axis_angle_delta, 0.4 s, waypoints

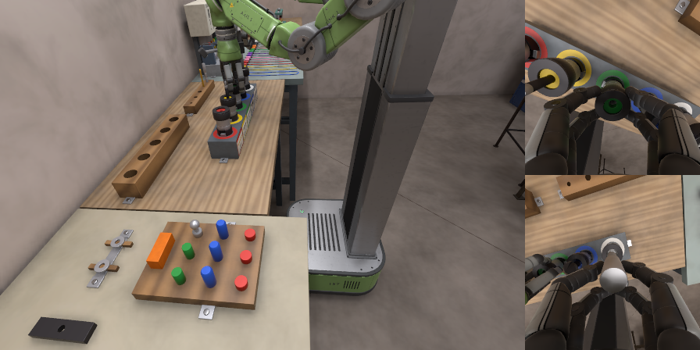R 372 -176 1079, 8 -2 -100, -25 -97 -1, 17, tips 19 -16 146, 18 17 147, -18 7 143, -18 -4 143. L 392 -5 990, 0 0 -100, 39 -92 0, 33, tips 19 25 146, 18 -24 146, -18 -22 145, -18 22 146. Base. Camera 191 822 1304, 12 -76 -64, -99 -10 -7

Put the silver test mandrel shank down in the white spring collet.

right position: -0.2 0.1 -0.2; rotation: -0.95 -0.31 -0.03 1.5; gripper: 0.3; thumb: 0.0 1.6 -0.8; index: 0.0 -2.4 -1.0; middle: 0.0 -1.3 -0.6; ring: 0.0 1.2 -0.6
left position: 0.0 0.1 0.0; rotation: -0.16 -0.03 0.99 0.1; gripper: 1.8; thumb: 0.0 -1.4 -0.5; index: 0.0 2.2 -0.9; middle: 0.0 1.8 -0.6; ring: 0.0 -1.8 -0.6
base: -0.1 0.0 0.0
